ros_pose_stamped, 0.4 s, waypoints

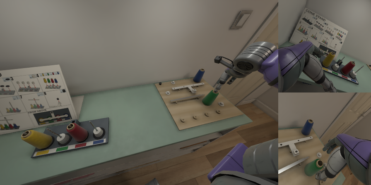R 283 -589 158, 0 1 -100, 28 -96 -1, 68, tips 14 5 125, 24 88 126, 6 88 126, -10 41 66. L 336 394 176, 6 -86 -50, -100 -7 0, 96, tips 15 12 123, 21 -106 124, 4 -106 125, -13 -107 122. Base. Head -29 46. Camera 165 -39 488, 61 -34 -72, -48 -87 0
right_pose: {position: {x: 0.2829, y: -0.5891, z: 0.1584}, orientation: {x: -0.990, y: -0.139, z: -0.001, w: 0.004}}
right_gripper: {position: 0.0682}
right_thumb: {thumb_x: 0.0145, thumb_y: 0.0050, thumb_z: 0.1246}
right_index: {index_x: 0.0239, index_y: 0.0881, index_z: 0.1259}
right_middle: {middle_x: 0.0060, middle_y: 0.0884, middle_z: 0.1255}
right_ring: {ring_x: -0.0099, ring_y: 0.0407, ring_z: 0.0656}
left_pose: {position: {x: 0.3364, y: 0.3944, z: 0.1757}, orientation: {x: 0.634, y: -0.590, z: 0.367, w: 0.341}}
left_gripper: {position: 0.0960}
left_thumb: {thumb_x: 0.0150, thumb_y: 0.0120, thumb_z: 0.1231}
left_index: {index_x: 0.0211, index_y: -0.1057, index_z: 0.1242}
left_middle: {middle_x: 0.0040, middle_y: -0.1062, middle_z: 0.1253}
left_ring: {ring_x: -0.0125, ring_y: -0.1069, ring_z: 0.1216}
base: {forward: 0.0000, left: 0.0000, turn_left: 0.000}
head: {pan: -0.506, tilt: 0.800}

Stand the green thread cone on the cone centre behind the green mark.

right_pose: {position: {x: 0.2779, y: -0.5980, z: 0.1494}, orientation: {x: -0.993, y: -0.122, z: 0.001, w: 0.000}}
right_gripper: {position: 0.0685}
right_thumb: {thumb_x: 0.0145, thumb_y: 0.0043, thumb_z: 0.1245}
right_index: {index_x: 0.0239, index_y: 0.0883, index_z: 0.1259}
right_middle: {middle_x: 0.0060, middle_y: 0.0886, middle_z: 0.1255}
right_ring: {ring_x: -0.0099, ring_y: 0.0407, ring_z: 0.0657}
left_pose: {position: {x: 0.3364, y: 0.3947, z: 0.1756}, orientation: {x: 0.634, y: -0.590, z: 0.367, w: 0.341}}
base: {forward: -0.0002, left: -0.0001, turn_left: 0.000}
head: {pan: -0.503, tilt: 0.799}
